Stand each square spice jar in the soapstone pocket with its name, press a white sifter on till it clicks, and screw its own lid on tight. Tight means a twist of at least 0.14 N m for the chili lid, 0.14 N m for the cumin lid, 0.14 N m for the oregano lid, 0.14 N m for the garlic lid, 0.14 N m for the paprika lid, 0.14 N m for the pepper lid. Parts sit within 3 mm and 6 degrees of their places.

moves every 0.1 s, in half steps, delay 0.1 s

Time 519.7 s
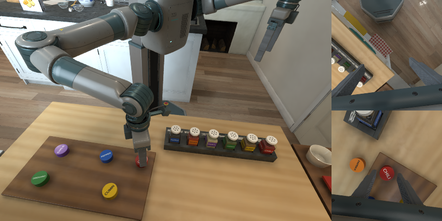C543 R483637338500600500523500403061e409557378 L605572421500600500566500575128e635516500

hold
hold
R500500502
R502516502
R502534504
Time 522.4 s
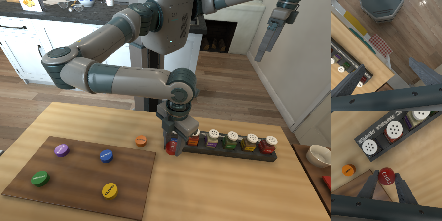C543 R515625339500600501571500429046e434564365 L606572421500600500566500575128e635516500

R683472519498408500500
R685472516498408500500
R685472516498410498500
R685472516498410498500
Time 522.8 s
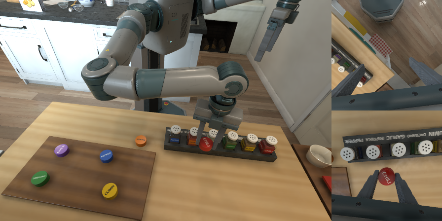C543 R544621341499600501596501472046e462566358 L605572421500600500566500575128e635516500

R683472517498410498500
R683474519498408498500
R683474519498408498500
R683476517498410498500
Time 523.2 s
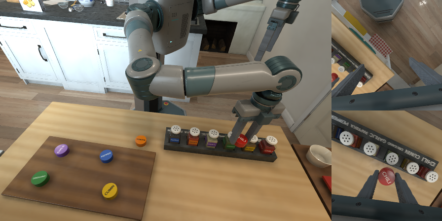C543 R573617343499600501597500522046e491564359 L605572421500600500566500575128e635516500

R673480515498410498500
R659486515498414498500
R624496512498428498500
R588506509496444498500
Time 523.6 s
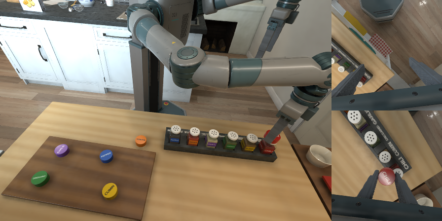C543 R602614346499600502575500567046e521559369 L606572421500600500566500575128e635516500

R550506504496466498500
hold
hold
R500500500
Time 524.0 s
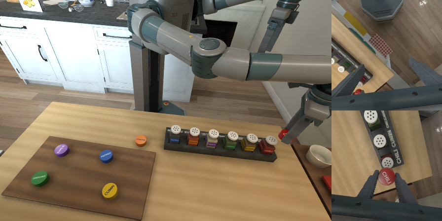C543 R613615347499600500556500583046e534556377 L606572421500600500566500575128e635516500

R498500502500500498500
hold
R498498502
R496498504
